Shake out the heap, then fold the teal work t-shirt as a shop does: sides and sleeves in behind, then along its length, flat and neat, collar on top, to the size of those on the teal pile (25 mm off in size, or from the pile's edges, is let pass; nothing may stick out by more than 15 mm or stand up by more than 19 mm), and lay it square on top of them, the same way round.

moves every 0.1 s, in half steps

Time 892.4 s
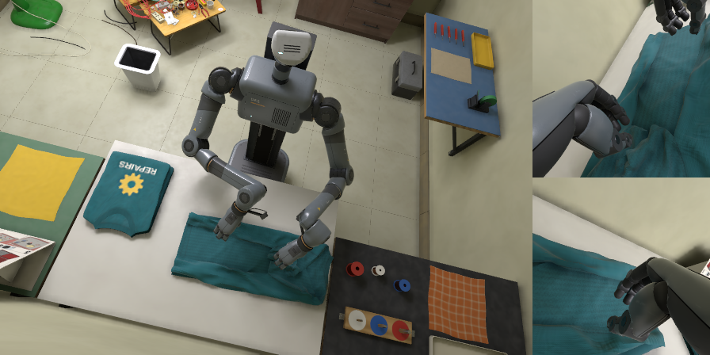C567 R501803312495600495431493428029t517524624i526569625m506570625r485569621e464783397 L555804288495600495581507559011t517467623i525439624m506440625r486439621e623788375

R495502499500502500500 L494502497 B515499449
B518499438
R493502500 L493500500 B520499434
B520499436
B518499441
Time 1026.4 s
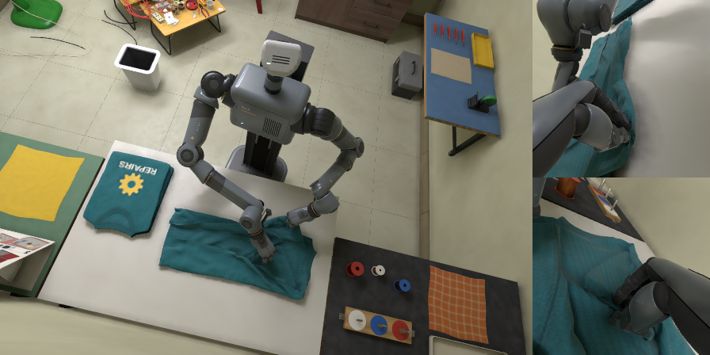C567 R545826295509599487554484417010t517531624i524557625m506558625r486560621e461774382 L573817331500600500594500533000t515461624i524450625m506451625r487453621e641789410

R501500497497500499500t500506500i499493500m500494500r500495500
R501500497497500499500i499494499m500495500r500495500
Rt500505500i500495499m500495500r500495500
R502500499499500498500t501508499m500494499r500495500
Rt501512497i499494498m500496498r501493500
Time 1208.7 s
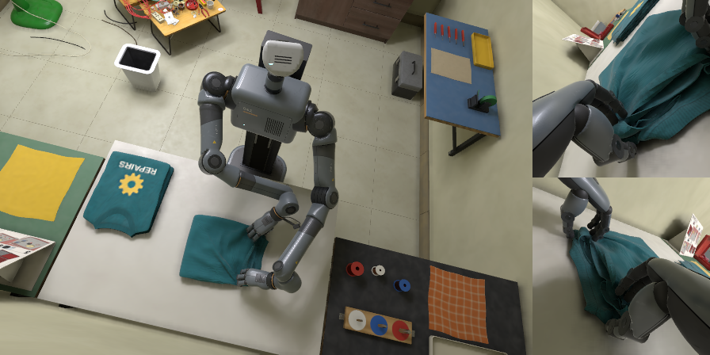C567 R537826313489598483414482453040t517519624i526575625m506575625r485575621e484760368 L526826269479597490596518480039t517481624i526425625m506425625r485425621e597773343

hold
Rt500504500i500496500m500495500r500497500 Lt501497500i500504500m500504500r500504500
Rt500505500i500495500m500494500r500496500 Lt500496500i500505500m500505500r500505500
R498508497t500505500i500495500r500496500 L499510498501500502500i500505500m500505500r500505500
R498508497498500501500t500505500i499495500m500497500r500496500 L497510499502500503500t500496500i499505500m500505500r500505500
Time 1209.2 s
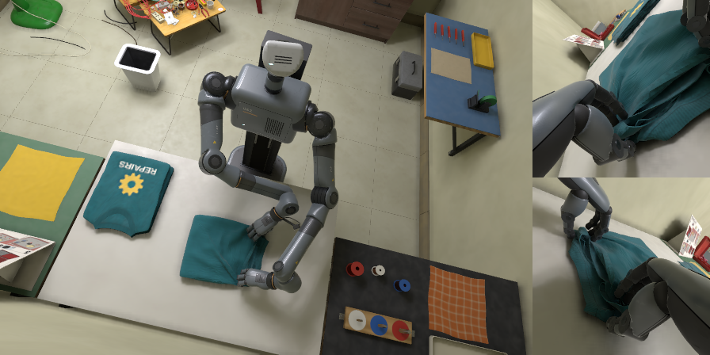C567 R537826313488598483414481453031t517523624i526570625m506572625r485571621e484760368 L525826269478597490596519480033t516478623i526429625m506429625r485430621e597774343

R499506498t500505500i499495500m500500499r500496500 Lt500496500i499506500m500506500r500505500
R499506498501502502500t500505500i499494500r500496500 L499510498501500502500t501496500i499506500m500506500r500505500
R499508498501502502500t500505500i499494500r500496500 L499510498502500503500t501495500i499507499m500506499r500505500
R499508498498500501500t500505500i499493500m500501501r500495500 Lt501495500i499507499m500506499r500505500
Rt499506500i499492500r500495500 L502512499501500502500t501495500i499507500m500506500r500505500
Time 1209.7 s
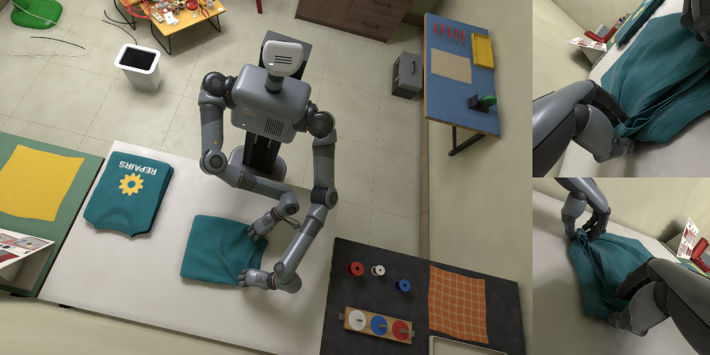C567 R536826313486597481414479454022t517530624i525565626m506572624r486566621e485760368 L525826269476597491595522480023t516475624i525436625m506435625r486438621e597774343

R499506498501500502500t499506500i499491499r500495500 L499510498501502502500t501494500m500506500r500505500
R499508498501500502500t500506499i500495498r501494500 L499512498501502502500i499507499m500506499r500506500
Rt500507499r501494500 L502512499501500502500t500493500i499509499m500501499r501506500
R499508498500500500500t500507499r501493499 L502512499501500502500t500498499r501506500
R499508498499500503500i500498500r501493499 L501512497501500502500t501486496i499509497m500506498r500502500
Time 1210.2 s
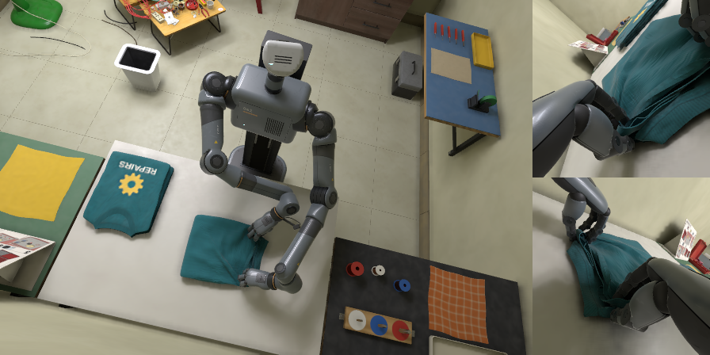C567 R536826313484597481414477454015t516536624i525562625m506572625r486561622e485760368 L524826269473596491595525479019t516473624i525440626m506437625r487447621e596774343

Rt500506500r500498499 L499510498501500502500t503470489i499518492m500512496r500501500
Rt500506500 L502510499501500502500t506458481i498524488m500515495
R499508498500500500500t500507499i500498499 L503510498501500502500t506464481i498523488m500513494
Rt501507498i500495499m500499500 Li498523489
Rt503522491i499485495m500494498r500497499 Lt505466481m500513494r500501499
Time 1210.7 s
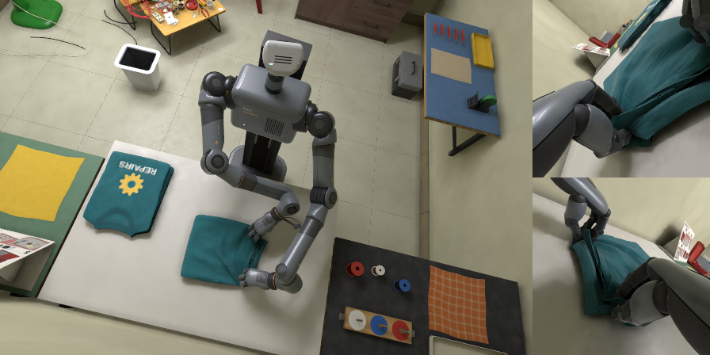C567 R536826313483596480415475454011t517540624i525562626m506572625r486561621e486760368 L524826269471595491594527479004t517462622i524443625m506441624r487447621e596774343

Rt505535482i498477491m500489497r500495498 L502512496t505465481i498524488m500514494r500502499
Rt507541476i498473488m500488496r501493498 Li498525488
R501508497t507538477 Lr500502500
hold
Lr500502500
Li498526488
Lm500514494
Lt506464481m500515494
hold
Lt506463480i498526487r500502500
Lm500515493
R499506498 L502512496
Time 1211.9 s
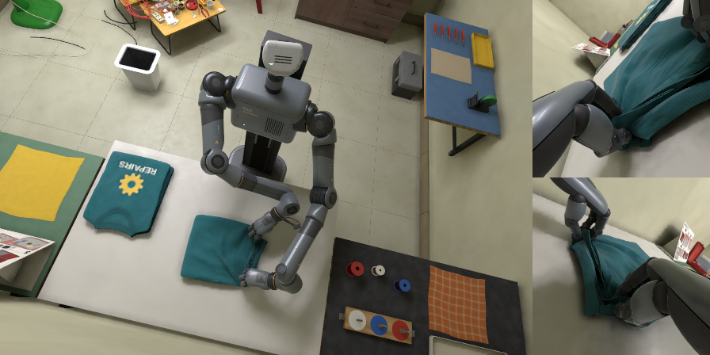C567 R536826313483596480415475454004t516544623i525562626m506568624r486560621e486760368 L524826269471595492594527479004t517463622i524444625m506442625r487450622e596774343

R499500498 L502506496
R499494498 L501498497
R499486498 L501490497
R497478499r500494498 L500482500i498527487m500515493
R497474499 L500478500t506463480
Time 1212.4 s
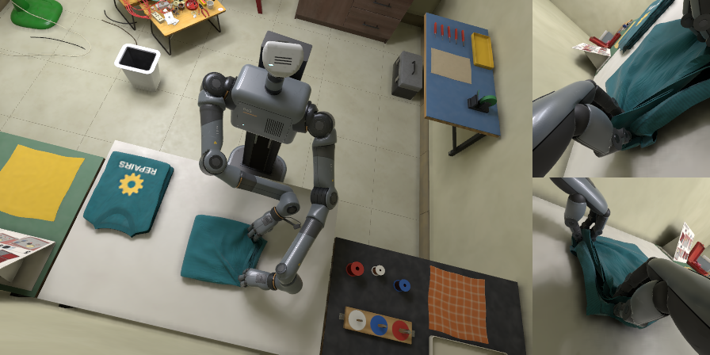C567 R535823312483597481415476454004t516544623i525562626m506568624r486558621e484759368 L524823269471595492594527479003t517462622i524444625m506442625r487451621e597774343

R498474501 L498476501t505466483i498525488m500513494
R498474501r500497499 L497472499t504472488i498521491m500511495r500501499
R497476499 L497474499t503479492i499517493m500509496
R497482499 L497480499t502482494i499515495m500509497r500501500
R500488500 L500488500i499516494
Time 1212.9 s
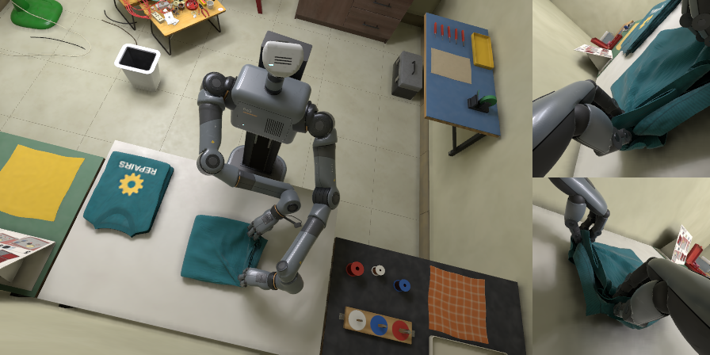C567 R535817312483597480415476454004t516545623i525562626m506568624r486557621e482757367 L523817269472595492594526479003t517463623i524444626m506443625r487452621e599773343

Rr500498499
Lt503480493m500509496
Rr500497499
Rr500496498 L498500501
hold
hold
Rr500496499
hold
hold
R501500502r500498499
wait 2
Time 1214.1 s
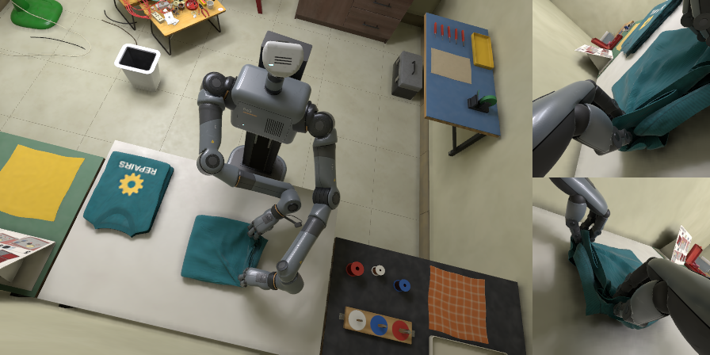C567 R535816312483597480415476454004t516545623i525562626m506568624r487557620e482757367 L523816269471595492594526479003t517464624i524444626m506444626r487452621e599772343

Rr500496499
hold
hold
Rr500499499
hold
Rr500498499
Rr500495498
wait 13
R498498501 L500498500
R497488502501498497500e491488496 L497486502
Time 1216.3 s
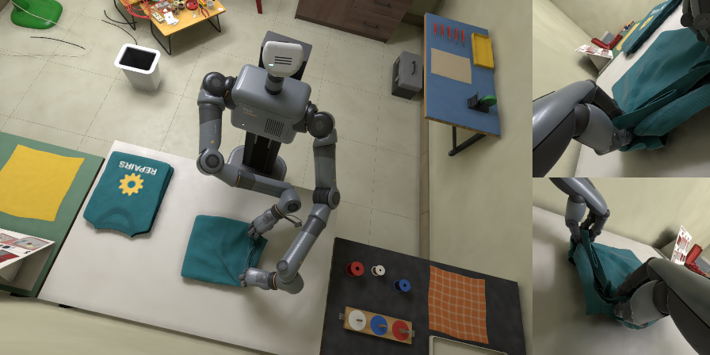C567 R535816313483597480415476454004t516545623i525562626m506568624r487557620e482757367 L523816269471595492594526479003t517464624i524444626m506444626r487452621e599772343

R490474503e480472493 L490474503
R484460504502496496500e469454490 L487462505497498499500
R481452506505492493500e462444490 L483454507496498500500
R479448507505492493500e455436494 L481450506496498500500
R476448507503494494500e461440497 L478448506496498500500
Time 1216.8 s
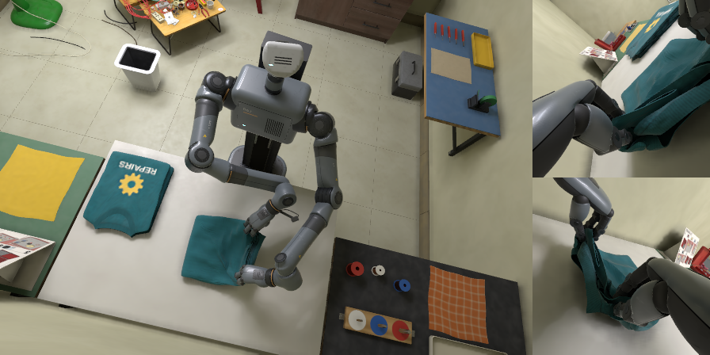C567 R530804314490598482416482448004t516545623i525562625m506568624r487556620e473744365 L519805270472595488595525480003t517464624i524444626m506444626r487452621e601771342

R476450507505494493500e462440501 L479450507496498500500
R476452507505492493500e457438506 L479450507494498501500
R475454509503492494500i498473488e459440510 L477454508496498500500
R475452509501494495500e457452513 L476454507497496502500
R473450509502494496500 L474452508495496503500
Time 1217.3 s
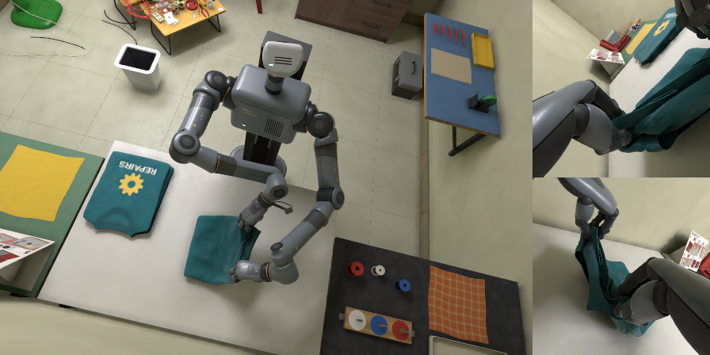C567 R523791316497599484419489443004t516545623i525562625m506568624r487556620e462729367 L512791272471594483595526481003t517464624i524444626m506444626r487452621e601768341

R472454511502494499500 L474454510495498503500
R471454510501492497500 L474454510495498503500
R471456510501492497500r500497499 L472454511496496500500
R469456511500494500500 L472456511496496500500
R468456512500494500500 L470456512495498503500
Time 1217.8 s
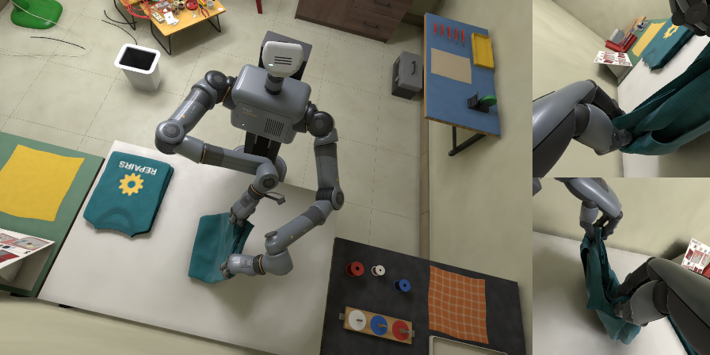C567 R516779319500599484422490438003t516545623i525562625m506568624r487556620e451723372 L506780274471593479595526483003t517464624i524445626m506444626r487452621e600765339

R469456513501494497500r500498500e460474527 L470456512495498503500
R469458513501494497500 L471456514495496503500
R468458512499492498500r500499500 L471460514495496503500
R466460513500492500500r500501500 L471460514497496502500
R465460515502494499500r500502500 L471460514497496502500
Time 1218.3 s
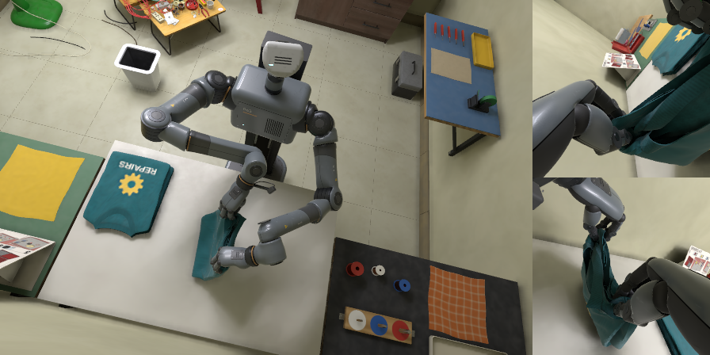C567 R506767322503599484427491432003t516545623i525561625m506568624r486557621e440717380 L497767278470591473595527485003t517464624i524445626m506444626r487452621e597763338

R465462515502494499500r500500499 L471462514498494504500
R465462515500494500500r500496498 L472462516498492504500
R464464518500496500500r500495498 L472464516499492503500
R464466518501496502500e468480541 L473464518499492503500
R463464519501494502500 L473466518498492504500e492484493
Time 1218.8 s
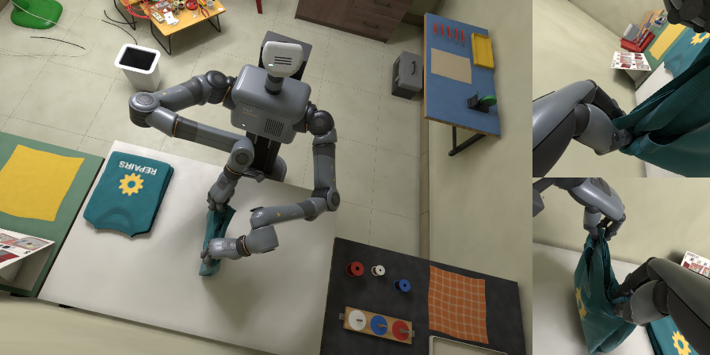C567 R496757327503599485430491429003t516545623i525561625m506568624r487556620e430713391 L489758282469590470595530492003t516464624i524445626m506444626r487452621e593760336

R461464520500494500500 L474468519498492504500
R461466520500496500500 L474466519499492503500
R461470520500496500500 L473468520499492503500
R462470522500494500500 L474470519498492504500
R469476518 L479476516499494503500
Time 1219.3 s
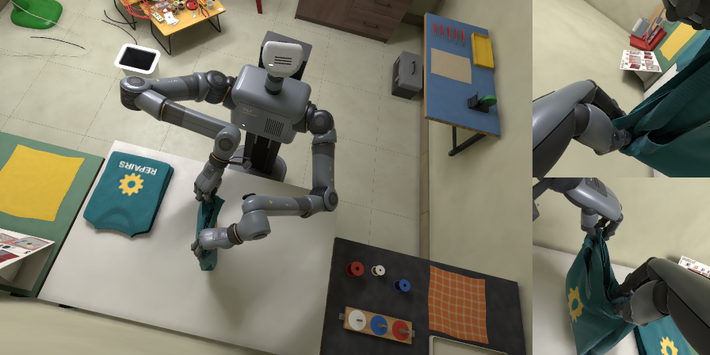C567 R485748333505599485434491425003t516545623i525561625m506568624r487556620e422710405 L482749287469589466595532499003t516464624i524445626m506444626r487452621e590756335

R479484512503498501500 L486482512499496503500
R491492505
hold
hold
hold
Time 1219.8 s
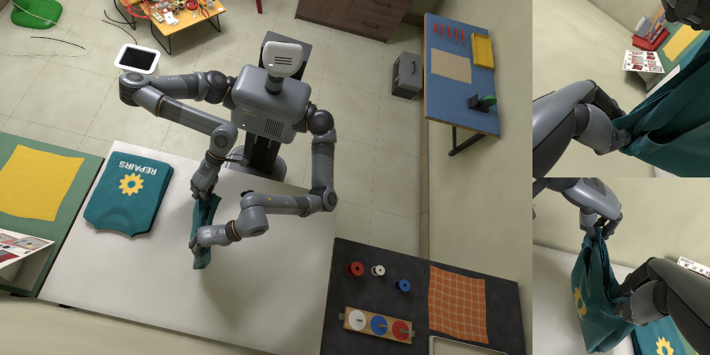C567 R484747333504599486434492425003t516545623i525561625m506568624r487556620e420710408 L481748288469589466594533500003t516464624i524445626m506444626r487452621e589756335

hold
L498498501
hold
hold
hold
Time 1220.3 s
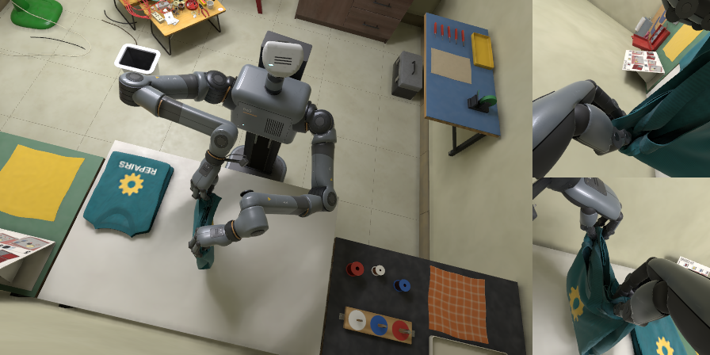C567 R484747334504599486434492425003t516545623i525561625m506568624r487556620e420710408 L480747288469589466594533500003t516464624i524445626m506444626r487452621e589756335

hold
hold
hold
hold
hold
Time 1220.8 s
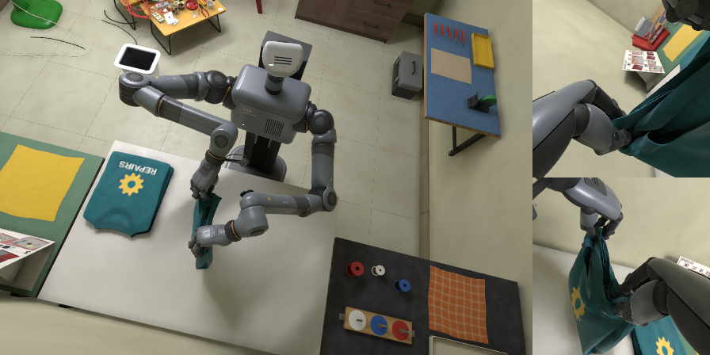C567 R484747334504599486434492425003t516545623i525561625m506568624r487556620e420710408 L480747288469589466594533500003t516464624i524445626m506444626r487452621e589756335

hold
hold
hold
hold
hold
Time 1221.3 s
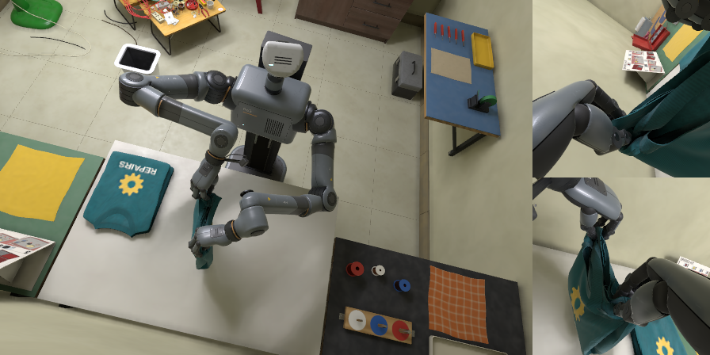C567 R484747334504599486434492425003t516545623i525561625m506568624r487556620e420710408 L480747288469589466594533500003t516464624i524445626m506444626r487452621e589756335

hold
hold
hold
hold
hold
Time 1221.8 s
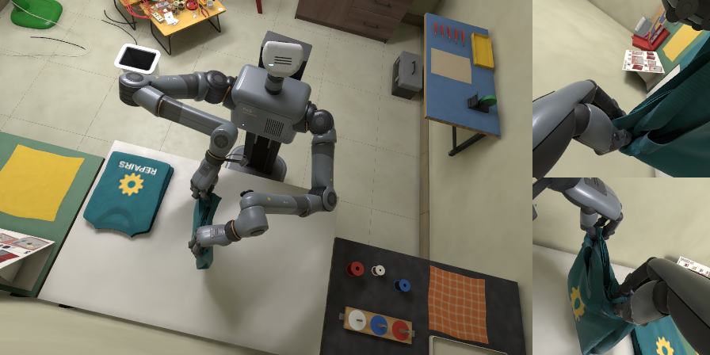C567 R484747334504599486434492425003t516545623i525561625m506568624r487556620e420710408 L480747288469589466594533500003t516464624i524445626m506444626r487452621e589756335

hold
hold
hold
hold
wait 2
R489494504498498501500 L502494503502496499500
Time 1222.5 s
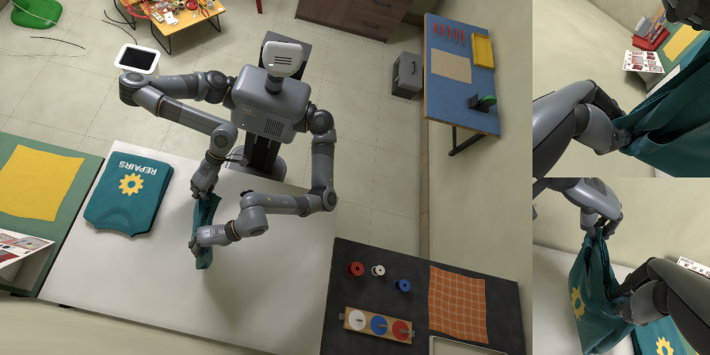C567 R484747334504599486434492425003t516545623i525561625m506568624r487556620e420710408 L480747288469589466594533500003t516464624i524445626m506444626r487452621e589756335

R476488507 L502488508504490500500
R464480509500498500500 L502482515505486501500
R456478511501496502500 L502478520505482501500
R453478511 L504478519506480499500
R455478510501498502500 L504480519506480499500
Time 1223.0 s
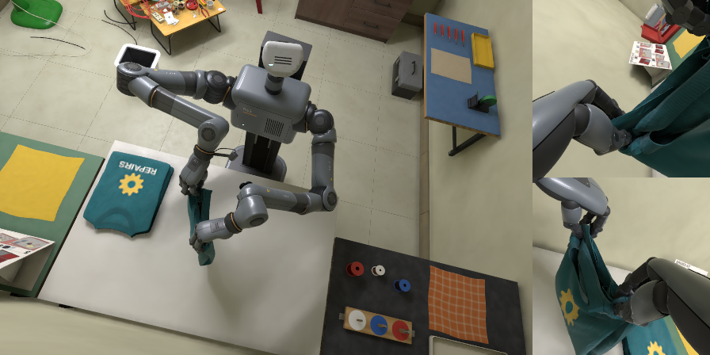C567 R474742336504599485436491423003t516545623i525561625m506568624r487555620e416710419 L481743291474590466593533515003t516464624i524445626m506444626r487452621e588754334

R457482509501498502500 L503482521507482500500
R458484508499496503500 L503482521507482500500
R461486509 L505486520506480499500
R464490509501496502500 L504488523506480499500
R465492507 L504492523507480500500
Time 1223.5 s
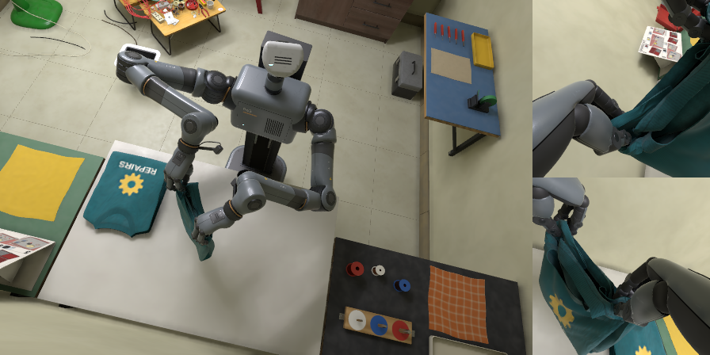C567 R462738338502599486439490421003t516545623i525561625m506568624r487555619e414710431 L483739297480593468589531534003t515464624i524445626m506444626r487452621e587753334

R468492505501498502500 L502494524506480503500t504479492
R470494504502498503500 L502496524505478501500
R469496502502496503500 L503496526507478500500
R469496502 L502494527508478502500
R469496502501498502500 L500496528508478502500
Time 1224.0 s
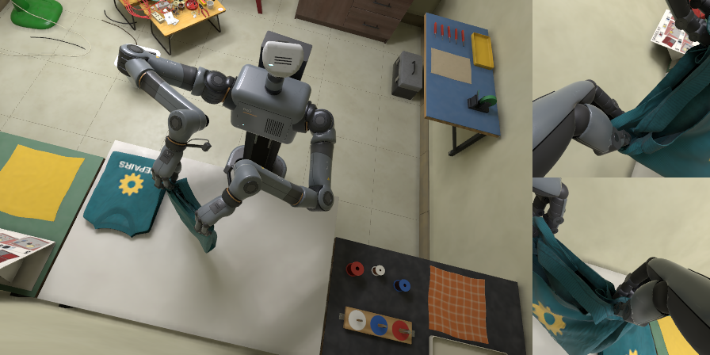C567 R454737339501599487441490420003t516545623i525561625m506568624r487555619e414710438 L483738303484594470580530551003t515464624i524445626m506444626r487452621e584752334

R472496500501496502500 L499496531507478500500
R472496500501496502500 L499496531507476500500
R474498499501498502500 L499498531507478500500
R474498499501498502500 L499498531507478500500
R476498498502496503500 L499498531508478502500
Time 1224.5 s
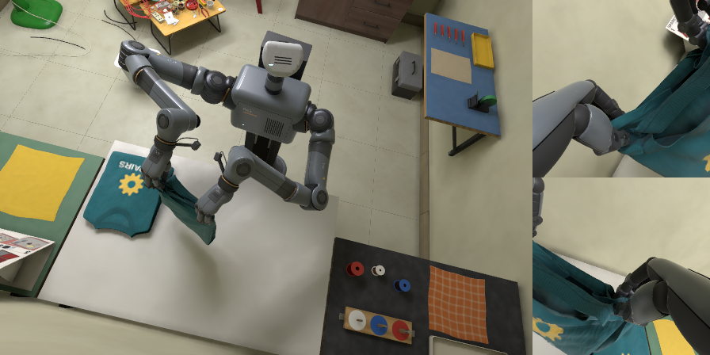C567 R446736339500599488444490418003t516545623i525561625m506568624r487555619e414710443 L483737312489596474565526571003t514464624i524445626m506444626r487452621e578751334

R476498498 L497498532508478502500
R477498497501498502500 L497498532507478500500
R480498498499496503500 L496498533507478500500
R480500498499496503500 L495498535509478499500e473476502
R480500498501498502500 L495500535509476499500e483466498
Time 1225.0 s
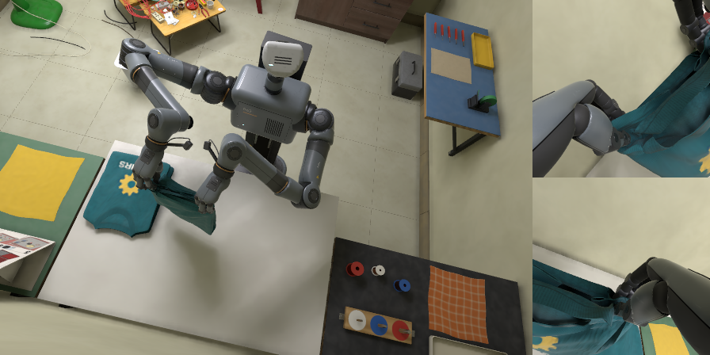C567 R440736338498599489447490416003t516545623i525561625m506568624r487555619e414711445 L482737321493598480548521585003t514464624i524445625m506444626r487452621e570748335

R480498498502498503500 L492500534506476499500t505477491i499516494m500509496e481462499
R482500497502496503500 L490498535506478499500t505478492i499515494e479454500
R482500497499496503500 L489496536509478499500t505479492e492430498
R482498497499496503500 L488498539509478499500t506475490i499517493m500510495e499418498
R484498496 L488498539509478499500t507470488i498519492m500511495e494416506
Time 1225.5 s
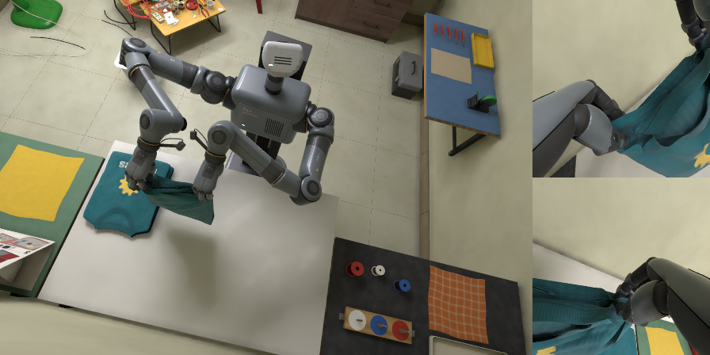C567 R434736337496599490450489414003t516545623i525561625m506568624r487555619e414711446 L480737332497599485528515595003t513464624i524446625m506444626r487452621e567732335

R487500494501498502500 L489498536507480500500t507467485i498521490m500512494e488424511
R490500494501498502500 L492498526505484501500t508463482i498524489m500514494e490448510
R494498497501498502500 L496498516505490501500t509460478i498526487m500515492e493466508
R497500499501498502500 L498498508t510458477i498527486m500516492
hold
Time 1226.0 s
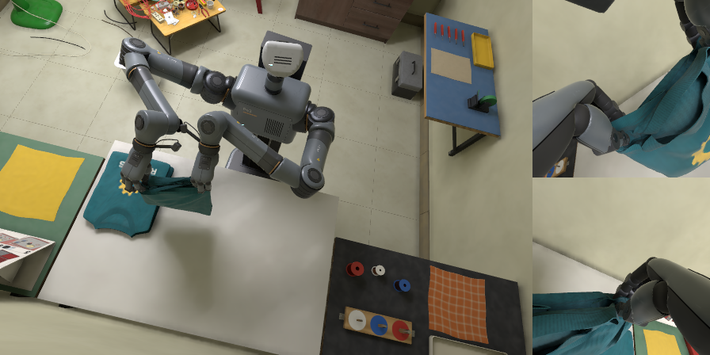C567 R432736336495599490451489413003t516545623i525561625m506568624r487555619e414711446 L477737338499599489516511598002t512464624i524447625m506444626r487452621e565719337

L501498502500500500500t510460479i498525487
Lt508466484i498521490m500513494
Lt507473489i499517493m500511495
Lt506477492i499514494m500510496
Li499515494
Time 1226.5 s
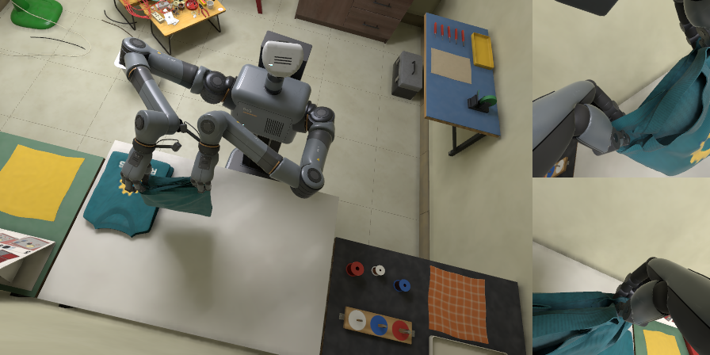C567 R432736336495599491451489413003t516545623i525561625m506568624r487555619e414711446 L477737338499599490516511598003t513465624i524447626m506444626r487452621e564719337

Lt506477492
R500498500
hold
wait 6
R503500501 L500500500
R500500500
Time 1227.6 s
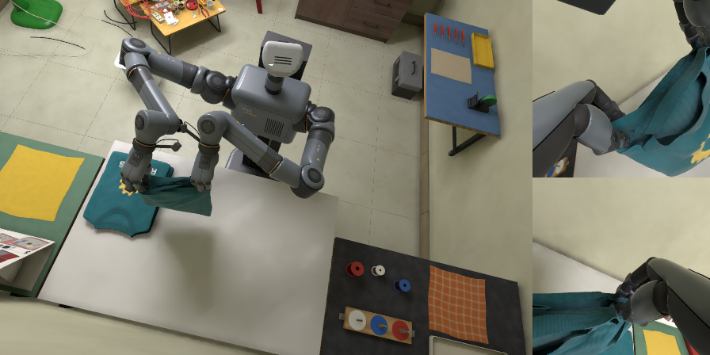C567 R432736336495599491451489413003t516545623i525561625m506568624r487555619e414711446 L477737338499599490516511598003t513465624i524447626m506445626r487452621e564719337

hold
hold
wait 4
B499500500
B491500500
R501498502 B477500500
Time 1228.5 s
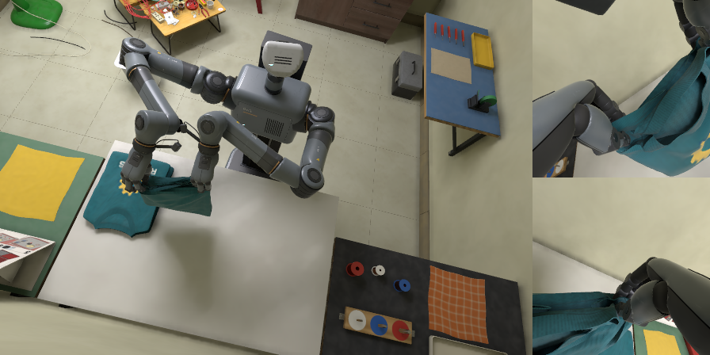C567 R432737336495599491451490413003t516545623i525561625m506568624r487555619e415711447 L477737338499599490516510598003t513465624i524447626m506445626r487452621e565719338

B463500500
Lt507472489i499517493m500510495 B452500499
L506492515t507468486i498519491m500512494 B445500499
Lt507470487i498518492m500511494 B442500499
Lt506476492i499514495m500509496 B443500500
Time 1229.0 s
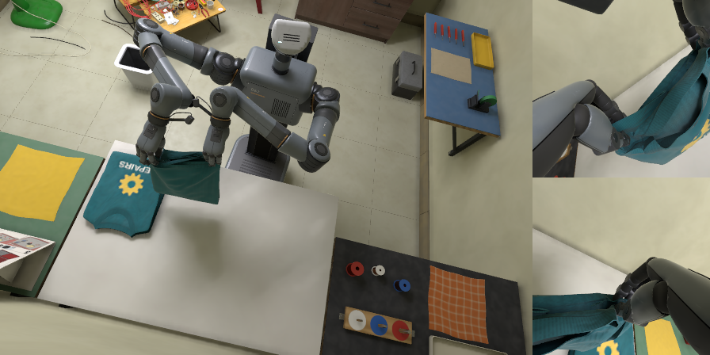C567 R439736359495599490451489413003t516545623i525561625m506568624r487555619e422711472 L484737362499599489516511598002t513465624i524448625m506445626r487452621e572719363

B449500500
B460500500
Li499515494 B473500500
Lm500510495 B487500500
B498500496
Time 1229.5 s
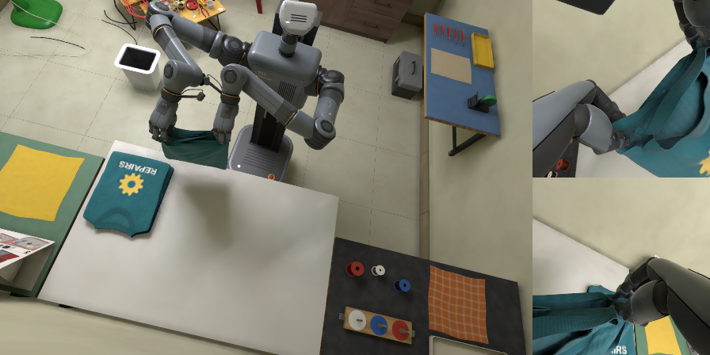C567 R446735382495599490451489413003t516545623i525561625m506568624r487555619e428711491 L491736384498599489516511598003t513465624i524448625m506445626r487452621e578719382

B502500488
B501500477
R499498505 B500500467
L500494512 B499500457
B499500449
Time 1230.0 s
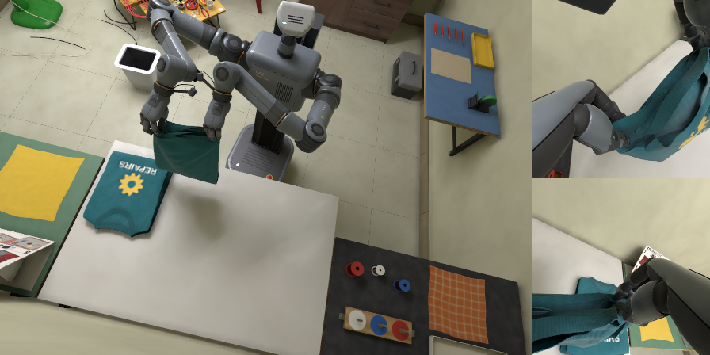C567 R436736391494599491443489418003t515545623i525561625m506568624r487555619e429711503 L481737389497599490525510596003t513465624i524448625m506445626r487452621e568719380

R498500501 L498500501 B500500442
Lt506475491 B501500436
R498500501 B500500430
B500500426
B500500422
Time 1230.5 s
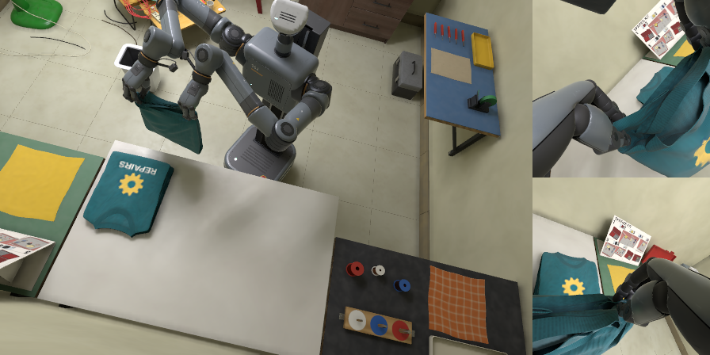C567 R415736424492599493425489435003t515545622i525561625m506568624r487555619e437711533 L459737410495599491548510587003t514465624i524448626m506445626r487452621e541719380

B500500420
L500500500 B500500419
B500500421
B500500423
B500500426
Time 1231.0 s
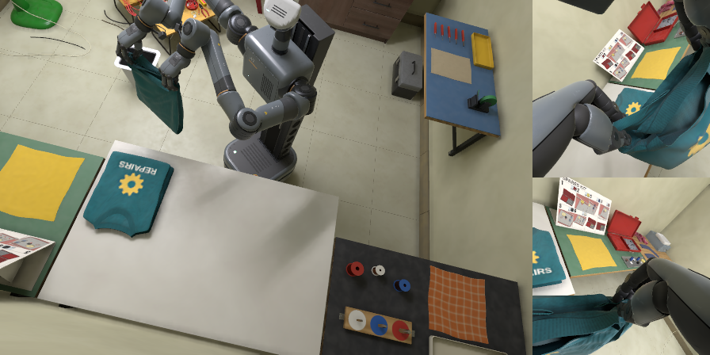C567 R403736468490599495409489460002t513545622i525560625m506569624r487555619e456711566 L440737442493599493572510569003t514465624i524447626m506445626r487452621e509719389

B500500431
Rt510536478 B500500437
B500500444
Rt510536478 L502498496 B500500451
R501498497 B500500460
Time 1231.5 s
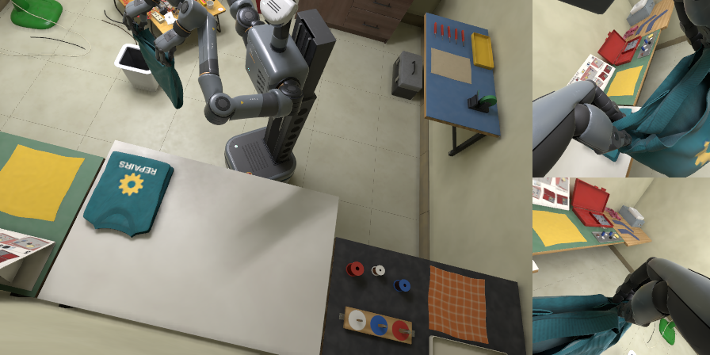C567 R402736501490599497402489481002t512546622i525559625m506569624r487555619e477711587 L434737468491599494585511552003t515465624i524447626m506445626r487452621e488719402

B500500470
Rm500489496 B500500480
R500500496 L500500496 B500500489
B504500497
R501500497 B516500501
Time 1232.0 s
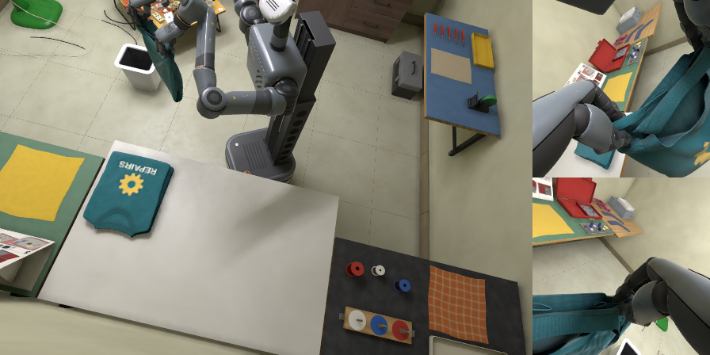C567 R404736514489599498401489489000t510547621i524557624m506569624r487555619e484711592 L432737478491599495589511544003t515465624i524447626m506445626r487452621e482719407

L498500497 B531500501
B544500501
B551500501
B551500500
B544500500
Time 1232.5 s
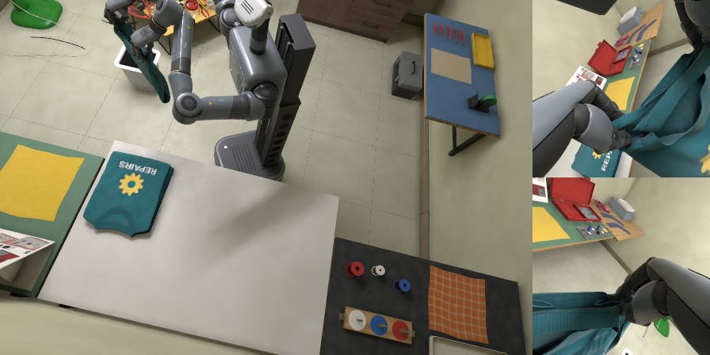C567 R384737507490599499401489489000t510547621i524557624m506569624r487555619e462711584 L412737471491599495589510544003t515465624i524447626m506445626r487452621e460719399

B532500500
B516500500
B504500504
B500500514
B502500527
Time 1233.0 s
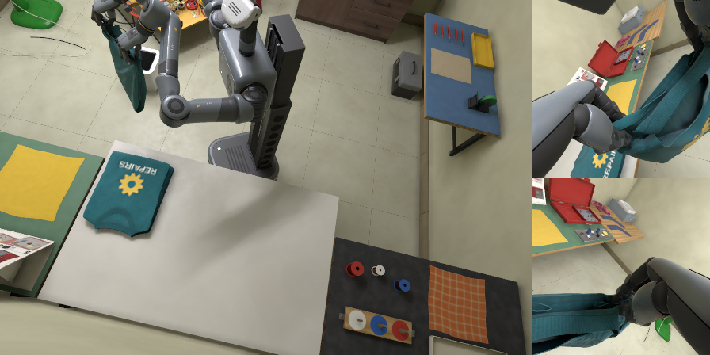C567 R373736501489599498401489488000t510547621i524557624m506569624r487555619e452711580 L402737466491599495588511546003t515465624i524447626m506445626r487452621e453719395

R497500495 L499500494 B505500541
R492504491 B508500552
R495502491 B509500561
B510500567
R504496500 B510501573
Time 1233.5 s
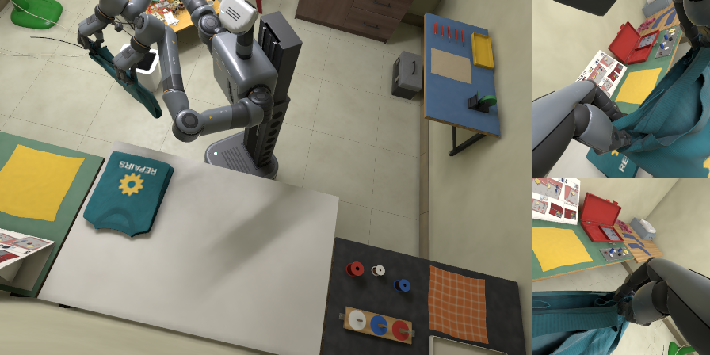C567 R367736468490599496406490468000t510548621i524556624m506569624r487555619e428711562 L403737440492599493578510562003t514465624i524447626m506445626r487452621e467719381

L504498500 B510501576
B510501576
B510501574
B510501571
B509501565
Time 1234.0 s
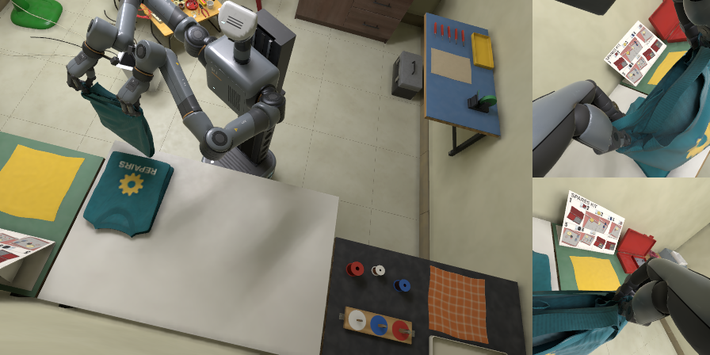C567 R371736422492599494418489443000t510549621i524556624m506569624r487555619e403711529 L413737404494599491557510581003t514465624i524447626m506445626r487452621e491719366

B508500556
B507500545
B505500534
R499498505 B503500523
L500498504 B502500511
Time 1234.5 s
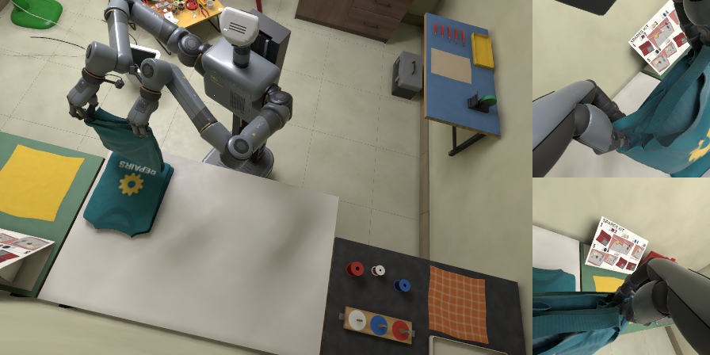C567 R379736397493599493429490431000t510549621i524556624m506569624r487555619e393711508 L423737386496599491543510590003t513465624i524447626m506445626r487452621e506719361

R499498505 L499498505
hold
R499500503
hold
hold
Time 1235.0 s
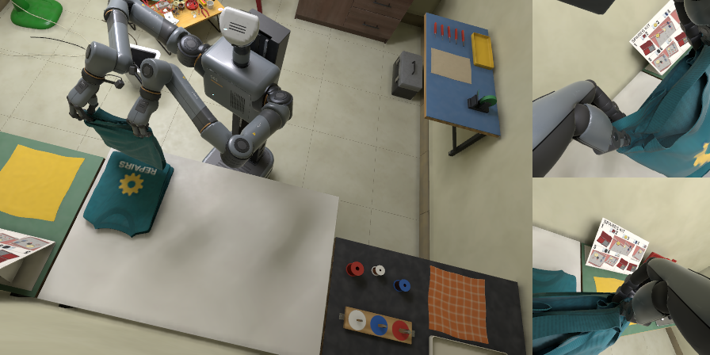C567 R378736397493599492429489430000t510549621i524556624m506569624r487555619e393711508 L423737386496599490543510590003t513465624i524447626m506445626r487452621e506719361

hold
hold
hold
hold
hold
